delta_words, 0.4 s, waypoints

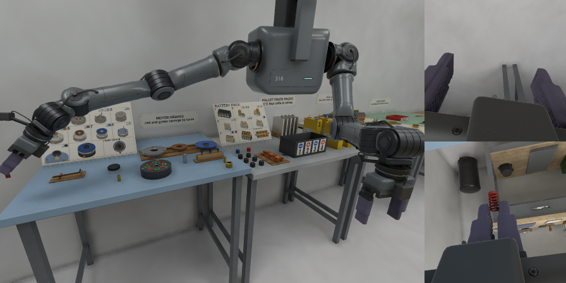R -621 260 546, -65 71 -28, 40 1 -92, 11. L 453 357 454, 0 100 0, -99 0 -17, 94. Base. Camera 1238, 0 31 95, 100 0 0

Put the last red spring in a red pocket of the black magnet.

R up 63 close 4 L up 63 B500500500
